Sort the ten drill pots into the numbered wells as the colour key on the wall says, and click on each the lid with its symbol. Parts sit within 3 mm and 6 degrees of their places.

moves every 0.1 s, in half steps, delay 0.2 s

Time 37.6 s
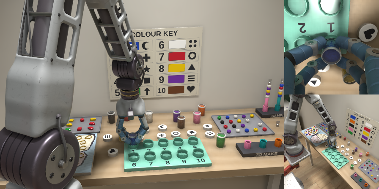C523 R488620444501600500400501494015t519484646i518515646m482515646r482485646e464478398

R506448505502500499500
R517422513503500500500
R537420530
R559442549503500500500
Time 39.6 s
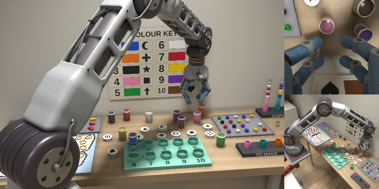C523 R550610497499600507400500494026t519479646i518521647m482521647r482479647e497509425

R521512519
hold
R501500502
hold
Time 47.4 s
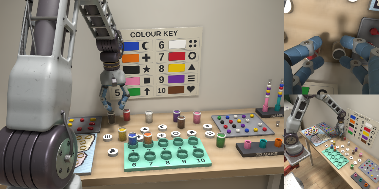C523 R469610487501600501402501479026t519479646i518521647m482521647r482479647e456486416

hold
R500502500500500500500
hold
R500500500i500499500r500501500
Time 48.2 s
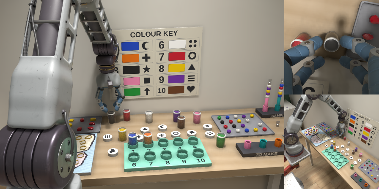C523 R465616493500600501403500476023t519480646i518519647m482519647r482481647e455490422

R501524502t500504500i500495500m500495500r500505500
Ri500497499m500497499r500503499
Rt500504499i500495498m500495498r500505498
R500500500t501500500i500499500m500499500r500501500
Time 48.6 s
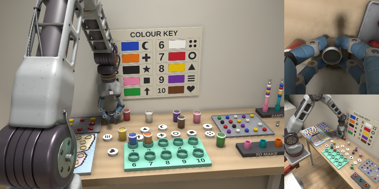C523 R465624493500600501403500476010t518487646i518514647m482513647r482487647e455493426

Rt500503499i500495499m500495499r500505499
hold
hold
R502484499500502500500
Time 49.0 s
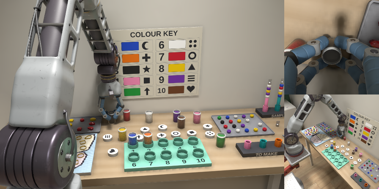C523 R465624493500600501403500476007t519489646i518511646m482511646r482489646e455493427

R505460494
R519438482500504500500
R538428463500506500500
R558434444500508500500
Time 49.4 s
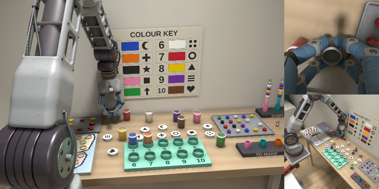C523 R466619492500600501403500477006t519489646i518511646m482511646r482490646e455492424

R572452432499506498500
R577474425499506498500
R580488423499506498500
R582498422499508498500
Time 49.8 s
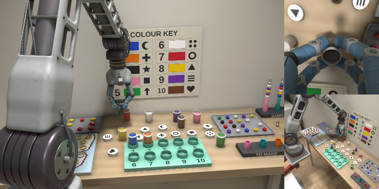C523 R478607480501600501402501482006t519489646i518511646m482511646r482490646e458484411

R583504423499508498500
R580510423500506500500
R580516423500506500500
R576520428499506498500
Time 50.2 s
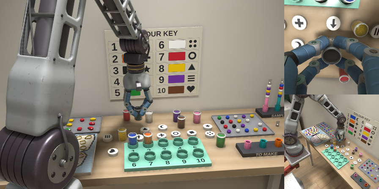C523 R495607464501600501401501487006t519489646i518511646m482511646r482490646e464480401

R568522434497508500500
R554520449499506498500
R539520462499504498500
R522512479499502498500
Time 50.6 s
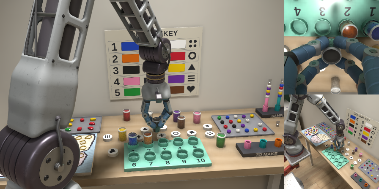C523 R510611450500600501400500492006t519489646i518511646m482511646r482490646e471479396

R509506491
R502500499
hold
hold
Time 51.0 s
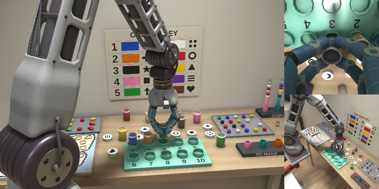C523 R514613446501600500400501493006t519489646i518511646m482511646r482490646e474480395

R500506500
R500516500
R500524500
R500528500
R500528500
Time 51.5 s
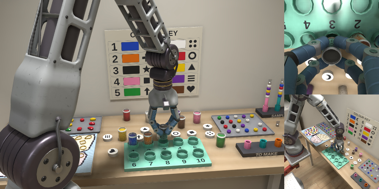C523 R514614446501600500400501493006t519489646i518511646m482511646r482490646e474480396

R500522500
R500514500
hold
R500502500
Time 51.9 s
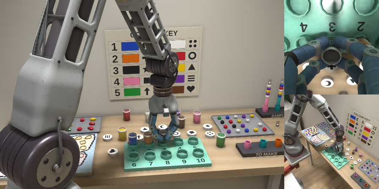C523 R514620446501600500400501493006t519489646i518511646m482511646r482490646e477482399

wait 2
R500500500t500501499i500499499m500499499r500502499
R500498500t500499500i500501500m500501500r500499500
hold
Rt500499500i500501500m500501500r500499500
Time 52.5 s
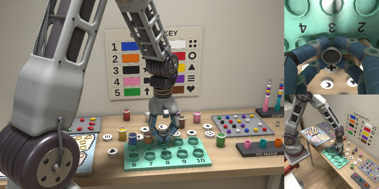C523 R514620446501600500400501493006t519489646i518511646m482511646r482490646e477483400

Rt500499500i500501500m500501500r500499500
Rt500498500i500502500m500502500r500498500
Rt500494500i500506500m500506500r500493500
Rt500492500i500509500m500509500r500490500
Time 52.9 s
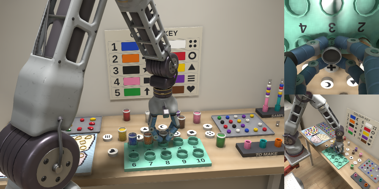C523 R514620446501600500400501493009t519488646i518512646m482512646r482488646e477483400

Ri500507500m500507500r500492500
R500496500r500496500
R500482500
R501460502
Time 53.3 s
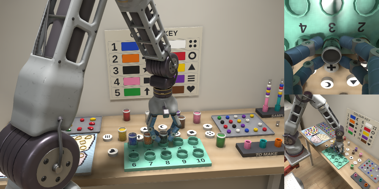C523 R514620446501600500400501493024t519480646i518520646m482520646r482479646e477483400

R506430508
R517416520
R539430544
R557460565
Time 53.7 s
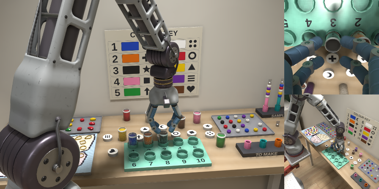C523 R515610447501600501400501493025t519480646i518521646m482521646r482479646e474480396

R565488577
R569506579
R570518580
R570522580500502500500
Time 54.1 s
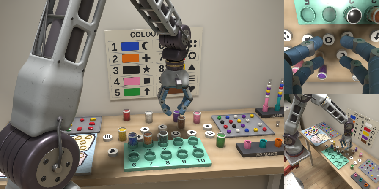C523 R527603460501600500400501493025t519480646i518521646m482521646r482479646e477482399

R567526580
R566528576500500500500
R560528570
R552526559
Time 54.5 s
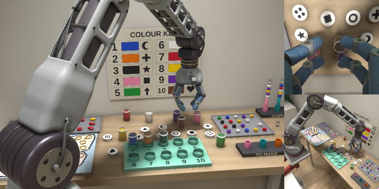C523 R541607477500600499400500494025t519480646i518521646m482521646r482479646e488494412

R536524543
R524520527
hold
R502504503
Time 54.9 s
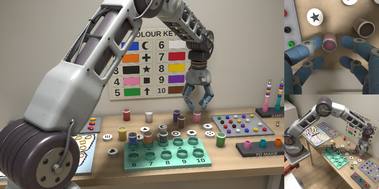C523 R551613488500600499400500494025t519480646i518521646m482521646r482479646e496506422

hold
hold
R500526500t500501500i500498500m500498500r500502500
R500552500t500505500i500495500m500495500r500505500
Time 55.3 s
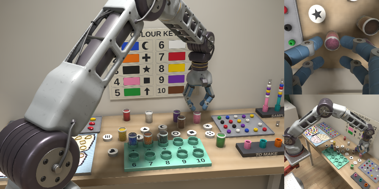C523 R551614489500600500400500494025t519480646i518521646m482521646r482479646e497508423

R499558498t500508500i500492500m500492500r500509500
R499538498t500504500i500496500m500496500r500505500
R500518500t500504500i500496500m500496500r500505500
Rt499500500i500499500m500499500r500501500
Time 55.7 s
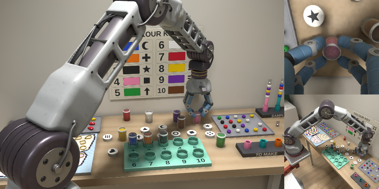C523 R551623488500600500400500494014t519485646i518516646m482516646r482485647e499511425

R500500500t500503499i500495498m500495498r500505498
Rt500500501i500499500m500499500r500501500
Rt500499500
Rt500502499i500497499m500497499r500504499
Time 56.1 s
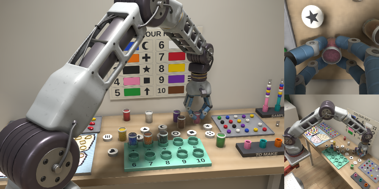C523 R551624488501600500400501494010t518487646i518513646m482513646r482488646e499512426

R500496500
R498480497t500503499i500496498
R494458492i500496499
R486440473
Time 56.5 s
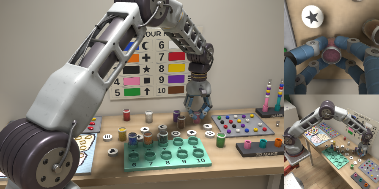C523 R551623488501600500400501494008t518488646i518512646m482511645r482489646e499512426

R473436453
R462448434
R457466425i500498499
R455482419
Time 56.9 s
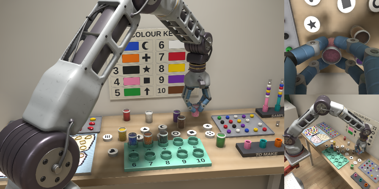C523 R547612481501600500400501494007t518488646i518511646m482511645r482490646e495503420

R452492416
R452502416
R453508418499500498500
R455514424
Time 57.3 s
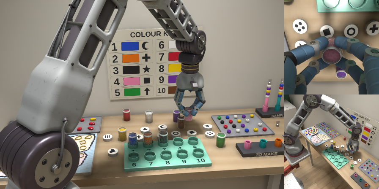C523 R539608467501600500400501494007t518488646i518512646m482511645r482490646e487491408

R461516432
R471516449
R481514467
R491510484
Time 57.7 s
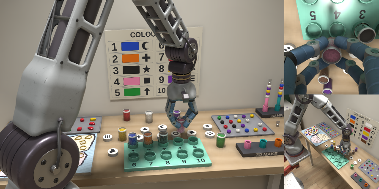C523 R529611449502600500400502494007t518488646i518512646m482511645r482490646e481484399

hold
R500500500
hold
R500500500
R500510500
R500520500
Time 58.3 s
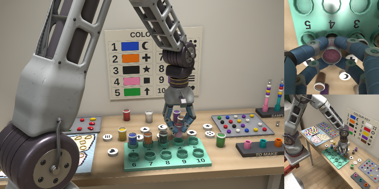C523 R527613446502600500400502494007t518488646i518512646m482511645r482490646e480483397

R498528501
R500528500
R500526500
R500520500
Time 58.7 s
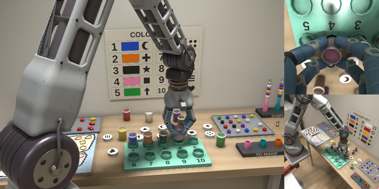C523 R527616446502600500400502494007t518488646i518512646m482511645r482490646e482484399

hold
R500504500
hold
hold
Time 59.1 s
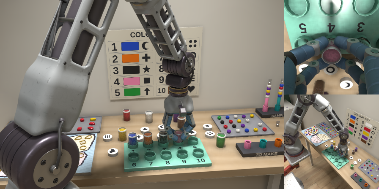C523 R527620447502600500400502494007t518488646i518511645m482511645r482490646e484486401

Rt500501500i500499500m500499500r500501500
R500498500t500499500i500500501m500500501r500500501
Ri500501500m500501500r500499500
Rt500499500
Rt500499500i500501499m500501499r500499499
Rt500498500i500502500m500502500r500498500
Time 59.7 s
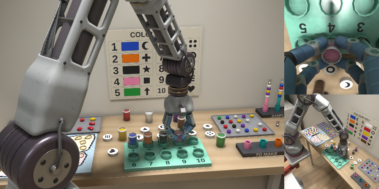C523 R527620446502600500400502494009t518487646i518512646m482512646r482489646e484486401

Rt500495500i500506500m500506500r500494500
Rt500494501i500508501m500507501r500491501
Rt500495501i500506501m500506501
R500492500t500497501m500504501
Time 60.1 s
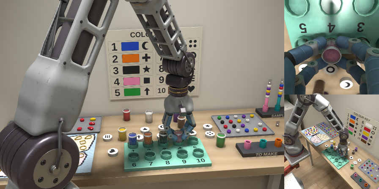C523 R527620446502600500400502494014t518485646i518515646m482514645r482487646e484486401

R500478500t500498500r500498500
R503452500i500501500
R507426500m500501500
R524422500
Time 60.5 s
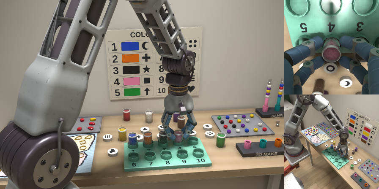C523 R527618446502600500400502494024t518480647i518520647m482520646r482479647e483485400

R549436500
R573466499
R585496498
R590522499
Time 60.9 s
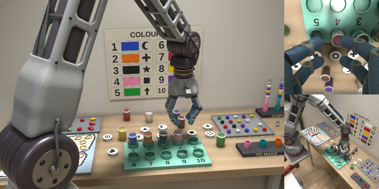C523 R532604447502600500400502494026t518479647i518521647m482521646r482479647e479481394

R590532499
R585534498500500500500
R575534498
R559532500500500500500
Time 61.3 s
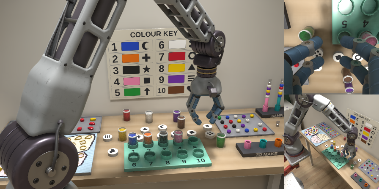C523 R550606446501600500400501494026t518479647i518521647m482521646r482479647e490487398

R539528499
R520518500500500500500
hold
hold
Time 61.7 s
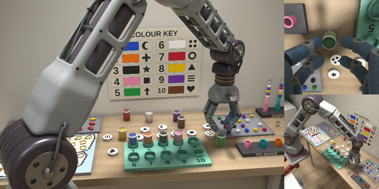C523 R563613446500600500400500494026t518479647i518521647m482521646r482479647e500494401

hold
R500504500
R500528500t500504500i500496500m500497500r500504500
R500552500t500505500i500493500m500493500r500507500
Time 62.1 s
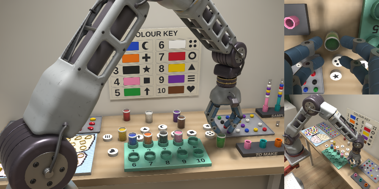C523 R564614446500600500400500494026t518479647i518521647m482521646r482479647e501495401

R498552501t500505500i500495500r500505500
R500536500t500505500i500495500r500505500
R500518500t500505500i500495500m500495500r500505500
Rt500502499i500497499m500497499r500503499
